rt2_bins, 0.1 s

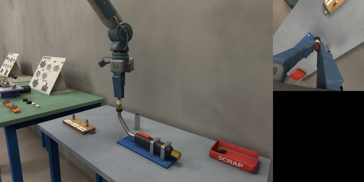R 585 -87 187, 0 1 -100, 81 58 1, 10. Camera 130 -625 369, 70 68 -22, 70 -71 2

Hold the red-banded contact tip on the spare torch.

0 128 127 128 128 129 83 254
